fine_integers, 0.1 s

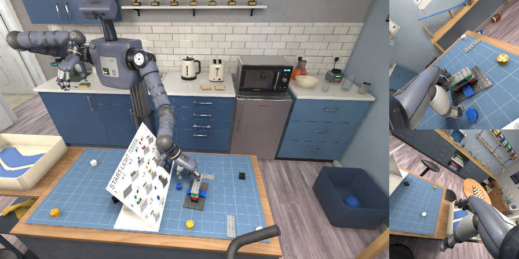R 373 8 447, 0 0 -100, 100 0 0, 96, tips 15 -12 123, 21 106 124, 4 106 125, -13 107 122, -28 104 102. L 464 652 98, 1 2 -100, 17 -99 -2, 45, tips 14 -6 121, 14 -89 121, 7 -44 75, -10 -41 66, -21 -40 59. Base. Camera 1028 909 819, -76 -30 -57, -36 93 -1
37275,798,44749,-22200,-22202,-39,9600,1494,-1205,12306,2111,10566,12424,395,10633,12532,-1255,10669,12162,-2816,10436,10223,46441,65211,9796,-31105,-2675,-216,4527,1413,-604,12131,1443,-8881,12130,655,-4381,7452,-988,-4066,6624,-2112,-3956,5899,0,0,0

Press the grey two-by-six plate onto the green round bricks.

37334,1026,44692,-22203,-22211,-13,9600,1492,-1200,12307,2112,10562,12425,393,10631,12533,-1256,10666,12164,-2816,10434,10224,46326,64792,6898,-31315,-2670,-65,4487,1395,-585,12161,1529,-8754,12219,657,-4384,7375,-992,-4065,6582,-2163,-3954,5832,-3,1,-2
